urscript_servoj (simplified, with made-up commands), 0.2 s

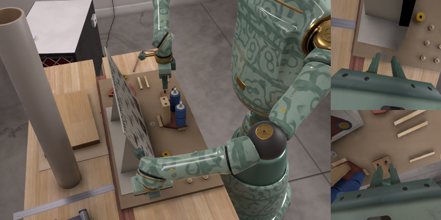R joints 82 50 -111 117 -134 79 -116, 357 -223 73, 0 0 -100, -25 -97 0, 20. L joints 69 30 -84 51 122 -80 -58, 558 225 57, -4 -35 -93, -100 9 0, 32. Torso joints 442. Base. Camera 679 791 959, -21 -68 -70, -94 33 -3
right: servoj([1.4237, 0.8750, -1.9459, 2.0384, -2.3387, 1.3862, -2.0165])
right: rq_move(210)
left: servoj([1.2066, 0.5217, -1.4641, 0.8832, 2.1324, -1.4030, -1.0155])
left: rq_move(182)
set_torso([0.442])
set_base([0.000, 0.000, 0.0000])

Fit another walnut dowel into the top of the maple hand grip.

right: servoj([1.4115, 0.8695, -1.9477, 2.0250, -2.3431, 1.3748, -2.0147])
left: servoj([1.2074, 0.5217, -1.4643, 0.8838, 2.1315, -1.4034, -1.0141])
set_base([0.000, 0.000, 0.0001])
